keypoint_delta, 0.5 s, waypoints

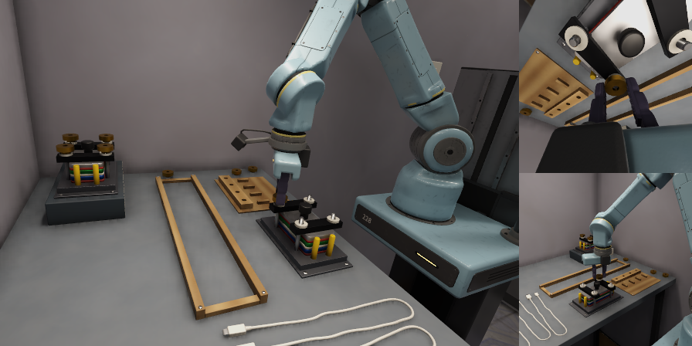R 67 231 539, 0 100 0, -4 0 -100, 27. Camera 318, 4 34 94, 99 -11 0

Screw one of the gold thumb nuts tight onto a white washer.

R507500496521500485479500518
